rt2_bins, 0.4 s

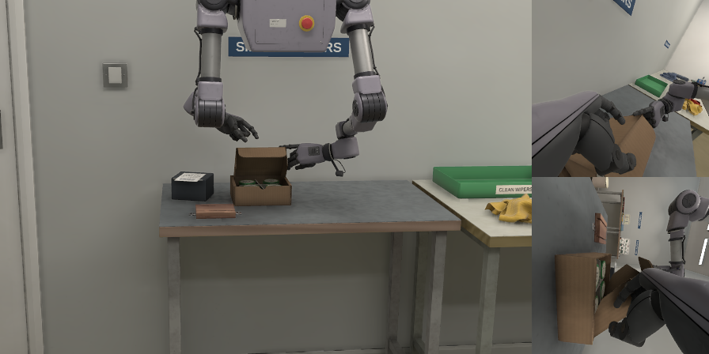R 271 -86 123, 77 41 -50, -34 91 23, 11, tips 15 28 124, 22 64 125, 5 44 74, -11 40 66, -42 113 95. L 248 79 234, -52 -58 -63, -77 63 6, 32, tips 15 -14 125, 23 -79 126, 5 -44 75, -11 -40 66, -27 -38 60. Base. Camera -2296 384 671, 97 -14 -22, -14 -99 1

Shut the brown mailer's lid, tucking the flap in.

0 128 128 128 128 128 128 223 128 128 128 128 128 128 128 128 128 128 128 128 128 127 129 125 120 123 129 149 134 170 128 128 128 128 128 128 128 128 128 128 128 128 128 128 128 128 128 128
